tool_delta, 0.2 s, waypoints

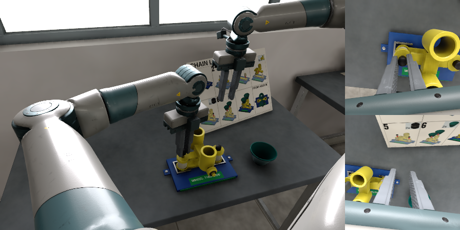R 205 430 675, 0 100 0, 96 0 29, 30. L 51 542 512, -1 100 0, 85 1 52, 19. Camera 638, 2 61 79, 100 -3 0

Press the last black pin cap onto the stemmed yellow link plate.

R500500500 L500500511500500500483
